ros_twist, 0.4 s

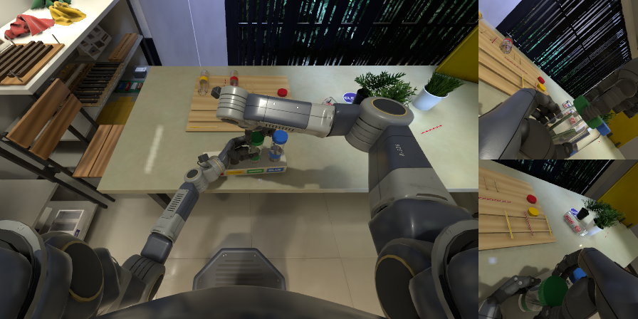R 507 -61 186, 1 1 -100, 65 -76 0, 44, tips 16 12 125, 23 71 125, 6 72 125, -10 43 56, -22 42 51. L 504 -55 122, 5 -100 0, -100 -5 -5, 41, tips 15 -18 124, 21 -74 125, 4 -74 125, -12 -74 122, -27 -70 109. Base. Head 0 57. Camera 103 1 670, 54 0 -84, 0 -100 0

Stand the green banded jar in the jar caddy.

right_twist: {linear: {x: -0.005, y: 0.003, z: 0.000}, angular: {x: 0.00, y: 0.00, z: 0.02}}
right_gripper: {position: 0.029}
right_thumb: {thumb_x: -0.002, thumb_y: -0.020, thumb_z: 0.005}
right_index: {index_x: 0.001, index_y: 0.010, index_z: 0.003}
right_middle: {middle_x: 0.000, middle_y: 0.012, middle_z: 0.005}
right_ring: {ring_x: 0.000, ring_y: 0.000, ring_z: 0.000}
right_little: {little_x: 0.000, little_y: 0.000, little_z: 0.000}
left_twist: {linear: {x: 0.000, y: 0.000, z: 0.000}, angular: {x: 0.00, y: 0.00, z: 0.00}}
left_gripper: {position: 0.026}
left_thumb: {thumb_x: 0.000, thumb_y: 0.000, thumb_z: 0.000}
left_index: {index_x: 0.000, index_y: 0.000, index_z: 0.000}
left_middle: {middle_x: 0.000, middle_y: 0.000, middle_z: 0.000}
left_ring: {ring_x: 0.000, ring_y: 0.000, ring_z: 0.000}
left_little: {little_x: 0.000, little_y: 0.000, little_z: 0.000}
cmd_vel: {linear: {x: 0.000, y: 0.000}, angular: {z: 0.000}}
head: {pan: 0.00, tilt: 0.00}
